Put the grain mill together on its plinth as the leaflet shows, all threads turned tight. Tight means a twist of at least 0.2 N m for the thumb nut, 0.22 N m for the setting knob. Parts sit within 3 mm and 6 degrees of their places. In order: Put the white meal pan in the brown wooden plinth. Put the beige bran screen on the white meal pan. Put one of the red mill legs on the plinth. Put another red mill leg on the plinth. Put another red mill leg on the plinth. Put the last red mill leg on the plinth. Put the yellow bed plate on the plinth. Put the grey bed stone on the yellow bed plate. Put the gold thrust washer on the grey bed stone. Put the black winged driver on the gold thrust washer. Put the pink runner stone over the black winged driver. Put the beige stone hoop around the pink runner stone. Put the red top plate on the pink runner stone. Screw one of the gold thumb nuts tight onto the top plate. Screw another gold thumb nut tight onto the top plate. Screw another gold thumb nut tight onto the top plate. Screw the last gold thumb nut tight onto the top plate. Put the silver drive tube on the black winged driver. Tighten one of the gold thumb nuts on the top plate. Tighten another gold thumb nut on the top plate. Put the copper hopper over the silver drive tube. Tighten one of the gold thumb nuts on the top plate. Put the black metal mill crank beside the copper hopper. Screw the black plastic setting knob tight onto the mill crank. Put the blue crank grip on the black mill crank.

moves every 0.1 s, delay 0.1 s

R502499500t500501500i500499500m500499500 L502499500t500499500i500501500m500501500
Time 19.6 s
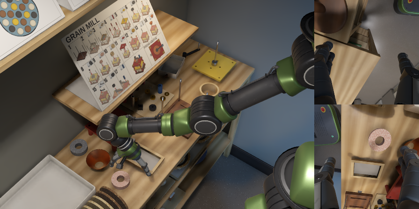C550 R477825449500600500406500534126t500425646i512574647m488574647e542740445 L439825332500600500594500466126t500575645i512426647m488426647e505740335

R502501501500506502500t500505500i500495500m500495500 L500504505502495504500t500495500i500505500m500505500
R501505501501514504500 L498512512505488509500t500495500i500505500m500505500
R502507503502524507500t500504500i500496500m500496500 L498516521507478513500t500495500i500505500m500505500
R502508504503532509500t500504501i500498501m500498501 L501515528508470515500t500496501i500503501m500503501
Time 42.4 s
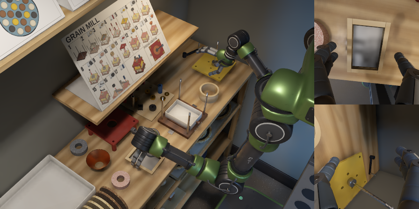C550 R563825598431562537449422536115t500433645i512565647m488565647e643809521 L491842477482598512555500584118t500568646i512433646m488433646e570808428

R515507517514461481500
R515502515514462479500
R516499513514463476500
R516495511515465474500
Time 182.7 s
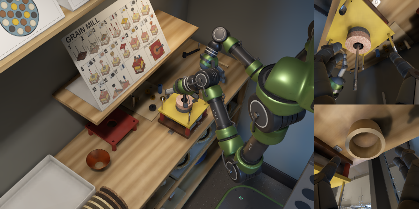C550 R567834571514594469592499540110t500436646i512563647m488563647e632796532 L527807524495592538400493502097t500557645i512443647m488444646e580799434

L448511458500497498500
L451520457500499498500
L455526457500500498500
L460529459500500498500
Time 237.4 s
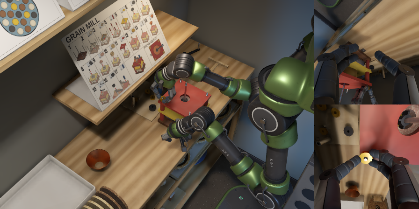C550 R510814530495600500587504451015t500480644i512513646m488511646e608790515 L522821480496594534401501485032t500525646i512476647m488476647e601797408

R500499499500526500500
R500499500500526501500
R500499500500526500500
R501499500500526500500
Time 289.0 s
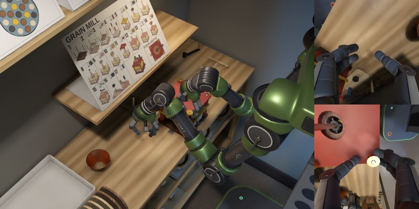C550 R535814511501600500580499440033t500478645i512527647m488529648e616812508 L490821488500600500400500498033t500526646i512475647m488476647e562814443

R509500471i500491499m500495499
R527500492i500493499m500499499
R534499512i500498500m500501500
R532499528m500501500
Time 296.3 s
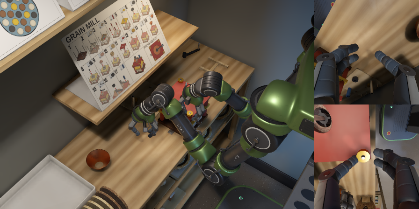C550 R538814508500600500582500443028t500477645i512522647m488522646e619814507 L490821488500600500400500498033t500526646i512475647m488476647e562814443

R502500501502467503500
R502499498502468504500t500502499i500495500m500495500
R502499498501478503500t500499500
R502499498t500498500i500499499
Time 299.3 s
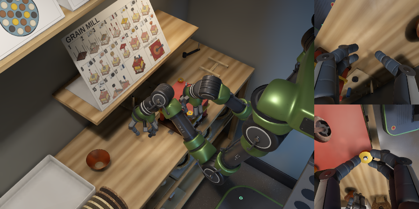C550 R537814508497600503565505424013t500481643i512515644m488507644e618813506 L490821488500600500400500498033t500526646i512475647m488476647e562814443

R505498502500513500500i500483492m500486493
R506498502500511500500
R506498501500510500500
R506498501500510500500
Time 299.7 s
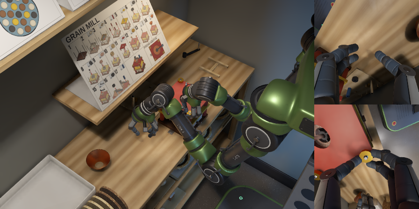C550 R537814508497600504554505416011t500482643i512515644m488505643e615812505 L490821488500600500400500498033t500526646i512475647m488476647e562814443

hold
R506498501501505500500
Ri500482492m500488494
hold
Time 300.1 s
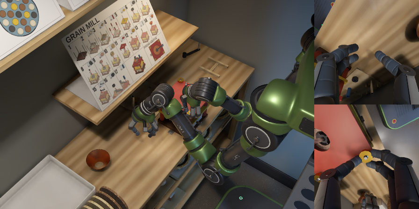C550 R536815508497600504549505413011t500482643i512515644m488505643e615812505 L490821488500600500400500498033t500526646i512475647m488476647e562814443

hold
R503499500500500500500
hold
hold
hold
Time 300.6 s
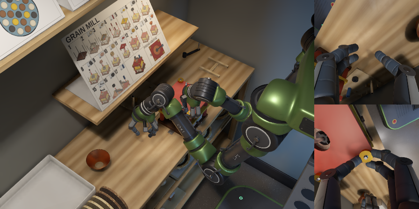C550 R536815508497600504550505413011t500482643i512516644m488504643e614812504 L490821488500600500400500498033t500526646i512475647m488476647e562814443

R502499500500500500500i500481492m500490495
hold
hold
hold
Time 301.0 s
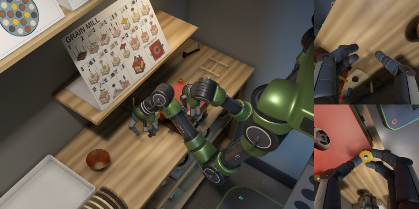C550 R536815508498600504550505414010t500483643i512516644m488504643e614812504 L490821488500600500400500498033t500526646i512475647m488476647e562814443

R502499500500500500500
hold
Ri500479491m500491496
hold
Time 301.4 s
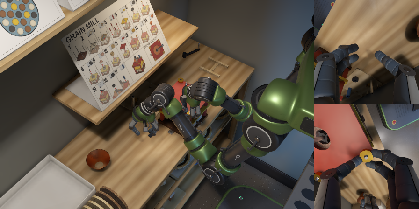C550 R536815508498600504551505414011t500483643i512517644m488504643e614812505 L490821488500600500400500498033t500526646i512475647m488476647e562814443

Rt500523489i500481492m500492496
Rt500511496i500491497m500496498
Rt500499500i500500501m500501500
Rt500498500i500501500m500502500
Rt500498500i500503500m500503500
Rt500498500i500503500m500503500
hold
Ri500501500m500502500
Ri500499499m500502500
Rt500501499
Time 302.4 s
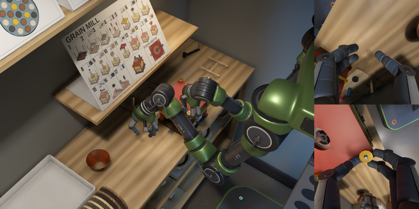C550 R536815508498600504551505414019t500479643i512520644m488509643e614812504 L490821488500600500400500498033t500526646i512475647m488476647e562814443

Rt500503499i500499500
L499501510502505503500
L496503525505511508500
R506489502502501504500t500502500 L493506542509518513500
R512474505504499509500t500503500i500499500m500499500 L491508554512522516500
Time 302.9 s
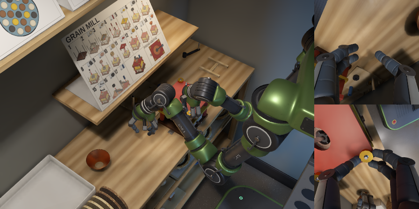C550 R536814508498600504550505414017t500480643i512520645m488509643e614812505 L489822492495600503400495505033t500526646i512475647m488476647e562814443

R522465517504496512500 L490509560515524516500
R531465533502494511500 L490509563517524516500
R534474549499494509500t500497501i500501501m500508501 L491509564517524514500
R533484559497497506500t500495502i500503501m500512502 L491509565517523512500
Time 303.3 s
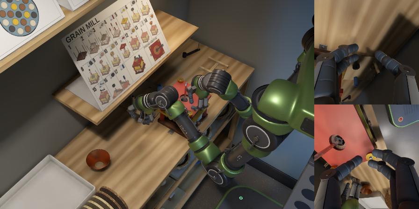C550 R544803517484598506553514417015t500482643i512519645m488510644e620814508 L484825515480595525409473531033t500526646i512475647m488476647e566816442

R529493564496500503500t500495502i500503501m500511502 L493508565516521510500
R526500566496502501500t500496502i500503501m500507502 L495507566515519507500
R523506566496504499500m500504501 L500508565513516505500
R522511566496504499500 L505510565509514502500
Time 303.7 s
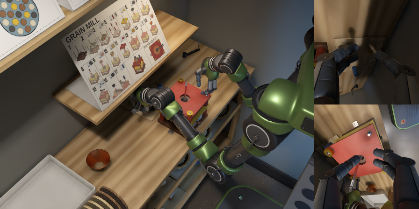C550 R552802536481598502553512416027t500477645i512522646m488521646e625816514 L482828535480588543420460544033t500526646i512475647m488476647e565815444

R520516565496505499500t500499500 L506520559502511498500
R519520565496505499500 L503530553494509494500
R518523564496505499500 L494535540485505490500
R517526564496506499500 L485532526478502486500
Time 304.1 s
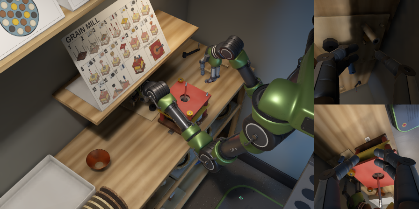C550 R559809561483599497548505412029t500476645i512523646m488522646e631817521 L483837556490590543424465555033t500526646i512475647m488476647e556808457

R516527562497506499500 L482522514476499486500
R515527559497506499500 L483513506479498488500
R513523551498504499500 L489506502485498493500
R511519540498503499500
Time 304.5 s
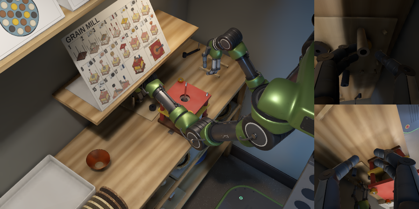C550 R563817579484599494543501410029t500476645i512523646m488523646e633817525 L478844560502598521421489560033t500526646i512475647m488476647e547798469

R507512525499502500500 L499500499497500499500
R504505512
hold
hold
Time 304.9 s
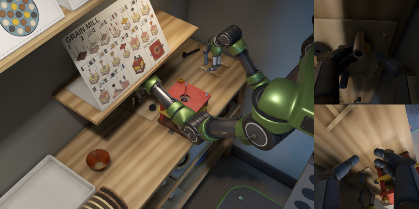C550 R566821588484598492541499409029t500476645i512523646m488523646e633816528 L477844560504599517420493560033t500526646i512475647m488476647e544794473

hold
hold
hold
R500499498
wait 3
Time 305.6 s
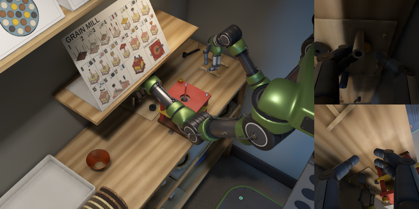C550 R565821588484598493541500409029t500476645i512523646m488523646e633816528 L477844560504599517420493560033t500526646i512475647m488476647e544794473

L500505499499499498500
L499511499497499497500
L499513499497499496500
L500513498497500496500
L500508498498500497500
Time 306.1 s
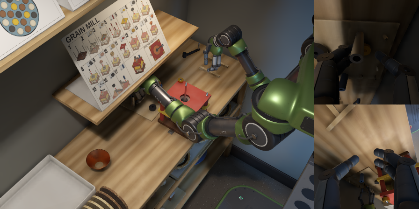C550 R565821588484598493541500409029t500476645i512523646m488523646e633816528 L476847560507599514420497559033t500526646i512475647m488476647e542792474

hold
hold
L501499499t500496500i500504500m500504500
Lt500495500i500505500m500505500
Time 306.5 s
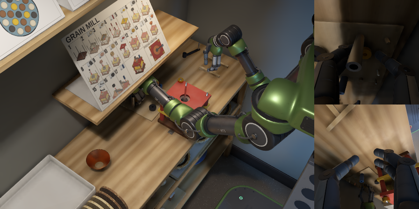C550 R565821588484598493541500409029t500476645i512523646m488523646e633816528 L476849559509599513420500559033t500526646i512475647m488476647e541790475

R500500499 Lt500495500i500505500m500505500
Lt500495500i500505500m500505500
Lt500495500i500505500m500505500
Lt500495500i500505500m500505500
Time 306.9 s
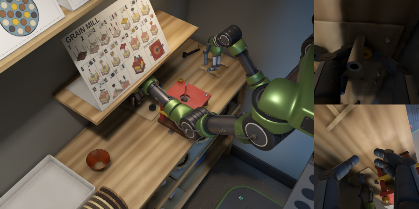C550 R565821588484598493541500409029t500476645i512523646m488523646e633816528 L476849560509599513420500559021t500520646i512481647m488482647e541790475

Lt500497499i500502499m500502499
Lt500492497i500506498m500506498
Lt500486494i500510496m500511496
Lt500485493i500511495m500512495
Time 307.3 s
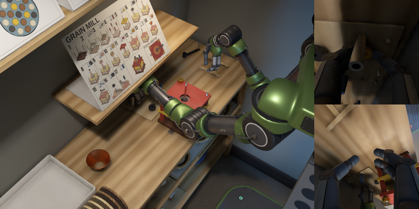C550 R565821588484598493541500409029t500476645i512523646m488523646e633816528 L476849560509599513420500559019t500518645i512482647m488483647e541790475

Lt500485494i500513495m500513495
L501495499t500486495
L501491498t500487495i500513496
L506488495504500502500
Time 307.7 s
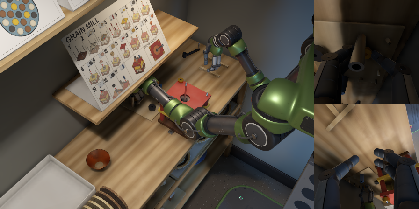C550 R565821588484598493541500409029t500476645i512523646m488523646e633816528 L476849560509599513420500559017t500517645i512482646m488484647e541790475

L512487492509501504500
L524486488515501507500
L533483484518501508500
L534481473515499507500
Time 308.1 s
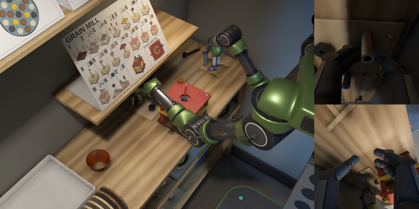C550 R565821588484598492541500409029t500476645i512523646m488523646e633816528 L479845558505598521420492560017t500517645i512482647m488484647e546798469

L526480460509498504500
L510485449502497499500
L497490444498498496500
L498489443494498494500
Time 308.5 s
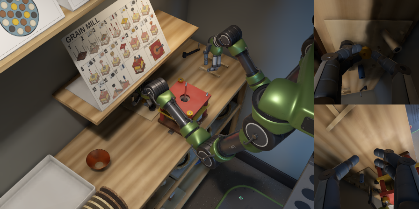C550 R565821588484598492541500409029t500476645i512523646m488523646e633816528 L488839545500594533420480556017t500517645i512482647m488484647e558811452

L509484445492498494500
L524475449491498495500
L534468454491499496500
L541462459491501496500
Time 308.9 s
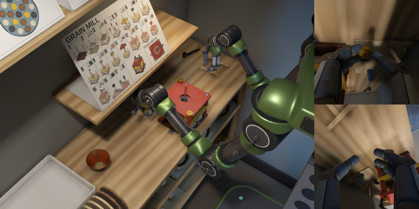C550 R565821588484598492541500409029t500476645i512523646m488523646e633816528 L490835529504596526418488555017t500517645i512482647m488484647e560813447

L545460464492502496500
L547458468494503497500
L549458472495504498500
L551458477496505498500
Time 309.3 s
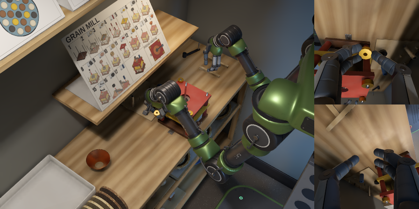C550 R565821588484598493541500409029t500476645i512523646m488523646e633816528 L504822516508598518418496557017t500517645i512482647m488484647e565815444

L555460484497506498500
L559465495497507499500
L562470507498508500500
L563477519498508501500
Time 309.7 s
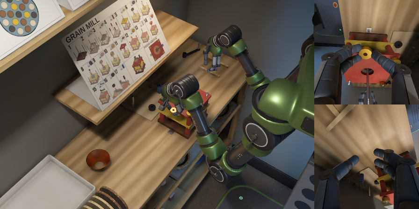C550 R565821588484598493541500409029t500476645i512523646m488523646e633816528 L522809510510598514422499562017t500517645i512482647m488484647e568815444

L562482529499507501500
L558487537500506500500
L553492542500505500500
L545499547500505499500
